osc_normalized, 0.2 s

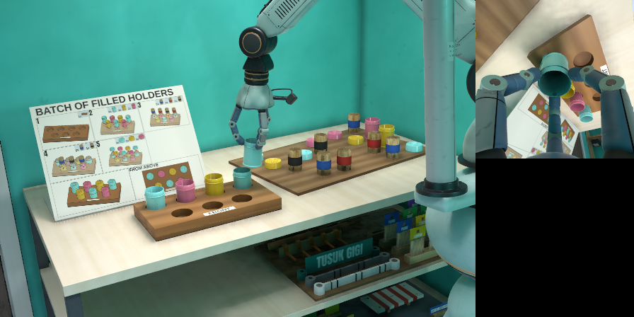R 447 321 161, 7 7 -100, -48 88 2, 41, tips 0 -30 146, 25 14 146, -24 13 146. Base. Camera -816 958 602, 86 -40 -33, -44 -90 -5

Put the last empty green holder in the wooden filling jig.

[-0.108, 0.273, 0.002, 0.019, -0.018, -0.004, 0.63, 0.000, 0.000, 0.000, 0.000, 0.000, 0.000, 0.000, 0.000, 0.000, 0.000, 0.000, 0.000]
